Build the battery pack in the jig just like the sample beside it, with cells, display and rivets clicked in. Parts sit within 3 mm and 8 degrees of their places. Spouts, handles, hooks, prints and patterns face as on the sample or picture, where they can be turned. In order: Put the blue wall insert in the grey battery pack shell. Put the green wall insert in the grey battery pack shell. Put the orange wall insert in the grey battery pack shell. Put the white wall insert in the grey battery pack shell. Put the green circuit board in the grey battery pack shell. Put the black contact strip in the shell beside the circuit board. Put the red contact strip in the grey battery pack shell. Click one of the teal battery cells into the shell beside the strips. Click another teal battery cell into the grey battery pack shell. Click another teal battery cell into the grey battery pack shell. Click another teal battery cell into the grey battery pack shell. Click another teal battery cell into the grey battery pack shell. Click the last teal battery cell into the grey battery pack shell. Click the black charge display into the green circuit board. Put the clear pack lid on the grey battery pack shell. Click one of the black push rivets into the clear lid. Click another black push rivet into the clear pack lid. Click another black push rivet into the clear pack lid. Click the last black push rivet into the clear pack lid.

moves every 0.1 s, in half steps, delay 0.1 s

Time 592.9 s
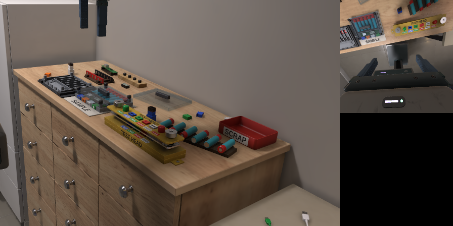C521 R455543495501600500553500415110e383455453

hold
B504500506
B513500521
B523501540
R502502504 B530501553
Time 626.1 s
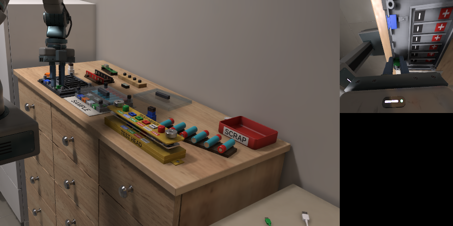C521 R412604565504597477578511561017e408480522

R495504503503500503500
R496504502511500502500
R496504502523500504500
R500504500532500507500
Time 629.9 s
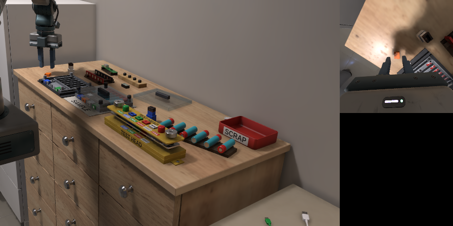C521 R390601612500600501599500490032e392494538

R501524499
R501532499500502500500
R503530500
R500520500
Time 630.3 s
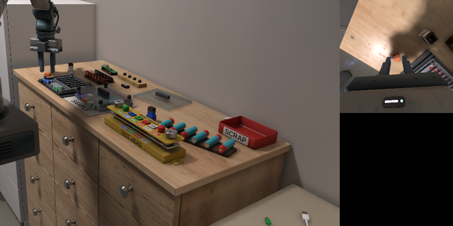C521 R390606612500600500599500488032e392496539

R500510500
hold
R500500500501500499468
hold
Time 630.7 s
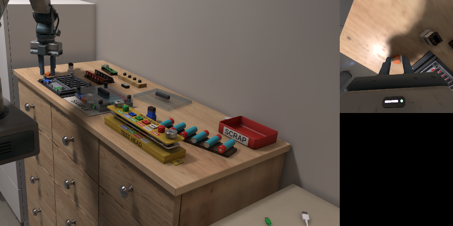C521 R390608612500600501599500488032e392498540

hold
hold
R500494500
R500482500
R502466494500498503500
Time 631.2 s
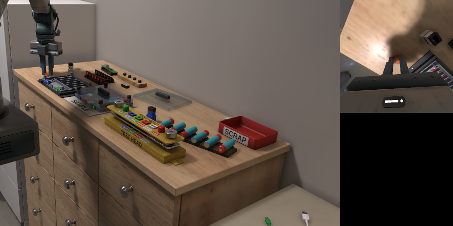C521 R390608612500600501599500488017e392497540

R506448484500492503500
R516448464503476505500
R526464438506460511500
R535482413508446515500
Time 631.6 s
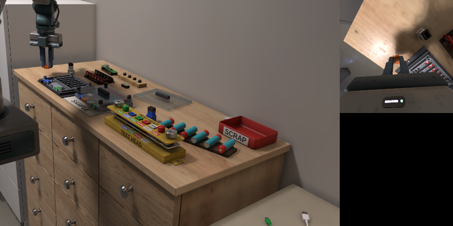C521 R391599608498600502600502497017e395490534

R541492400512438516500
R538500403514438515500
R535506413512444513500
R526510432510456509500
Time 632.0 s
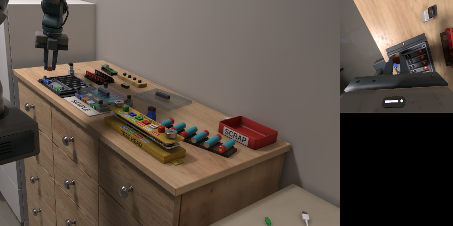C521 R399596588486599508591510539017e411479520

R517512454507470507500
R510512474504482504500
R505508488
hold
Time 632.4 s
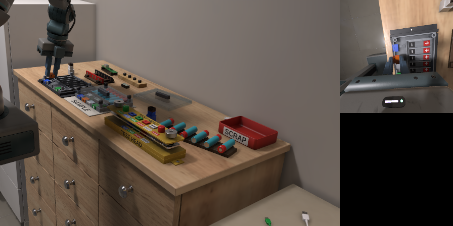C521 R403599577478597509578511561017e420477513

R501500499500500500500
hold
hold
hold
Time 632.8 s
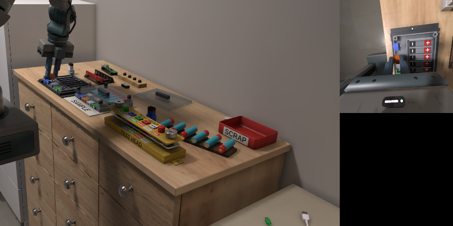C521 R404599576478597509578512562017e421477512

R500506500
R500514500
R500518500
R500518500
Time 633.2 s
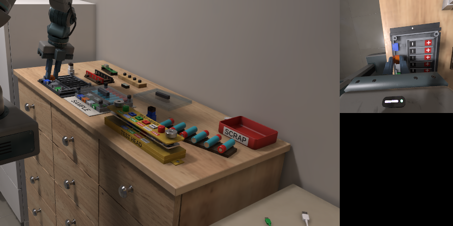C521 R404601577478597509578512562017e421478513

R500514500
R499508499
R496504496
R493502493
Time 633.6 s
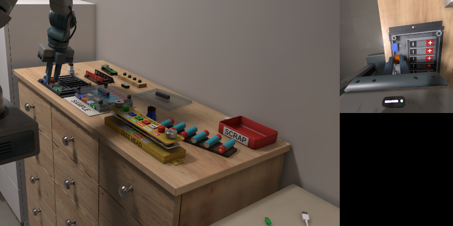C521 R403604577478597509578511562017e422479515

R493504493
R493502493
R495502493
R498500493
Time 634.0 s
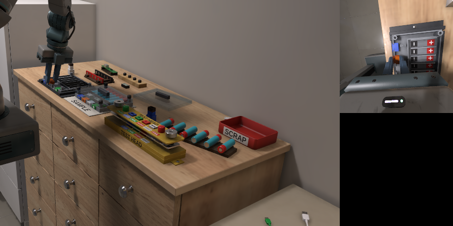C521 R403604576479597510578510562017e421479515

R501500493
R501502493
R501502493
R501506493499500499500
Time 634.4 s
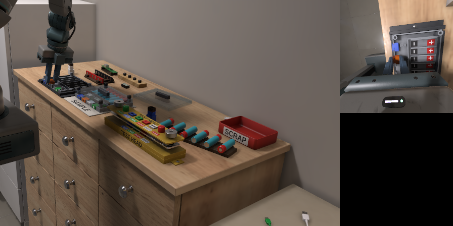C521 R403604576478597510578511562017e422479514

R500508494495500490500
R498508496490500481500
R499508499486498471500
R499506501485498468500
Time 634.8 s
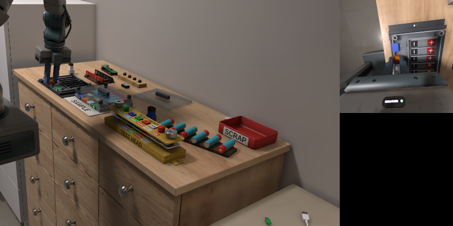C521 R403605576488599507578505562017e416478517

R499506501490498481500
R499506501
R501504499500500500500
hold
